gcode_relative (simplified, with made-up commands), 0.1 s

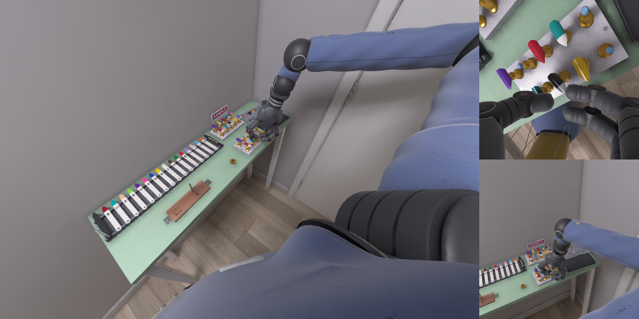R 598 -356 53, 6 27 -96, -20 -94 -27, 12, tips 0 -18 158, 15 17 160, -15 17 160. Base. Camera 124 -40 572, 58 -27 -77, -42 -91 0

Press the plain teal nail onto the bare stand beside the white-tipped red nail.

G91 G1 X-0.7 Y0.6 Z0.2 A0.0 B0.0 C0.0 S12.4
